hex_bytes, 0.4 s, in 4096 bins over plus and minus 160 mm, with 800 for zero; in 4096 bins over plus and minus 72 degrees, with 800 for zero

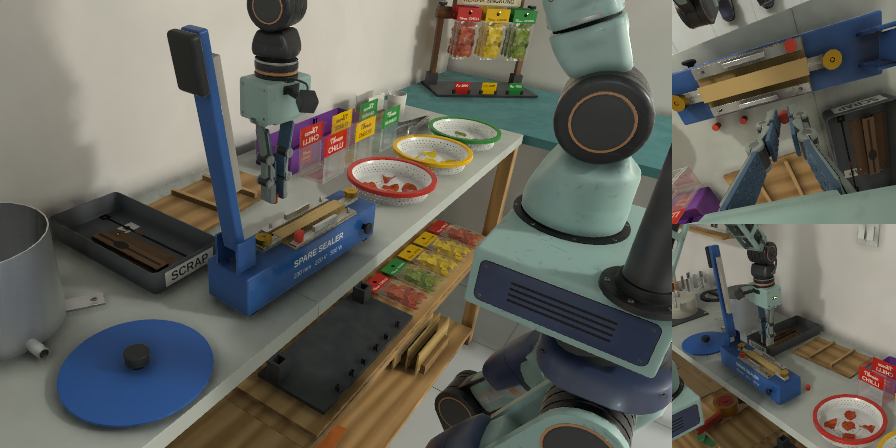R -73 396 819, 0 100 0, -60 0 -80, 14. Base. Camera 1307, 3 49 87, 100 -7 0

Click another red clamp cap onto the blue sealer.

8BB95580E800800800F08800800800
